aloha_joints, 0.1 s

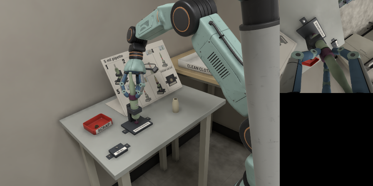R joints 16 28 75 26 87 -135, 493 -40 918, -19 46 -87, -33 80 50, 35, tips 0 -25 146, 22 12 146, -22 13 146. Torso joints 132. Base. Camera -106 541 1351, 62 -64 -46, -75 -65 -10
[0.282, 0.488, 1.304, 0.451, 1.511, -2.357, 0.24, 0.000, -0.025, 0.146, 0.022, 0.012, 0.146, -0.022, 0.013, 0.146, 0.132, 0.000, 0.000, 0.000]

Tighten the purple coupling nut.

[0.333, 0.348, 1.553, 0.600, 1.257, -2.072, 0.14, 0.000, -0.014, 0.141, 0.004, 0.005, 0.138, -0.006, 0.004, 0.139, 0.132, 0.000, 0.000, 0.000]
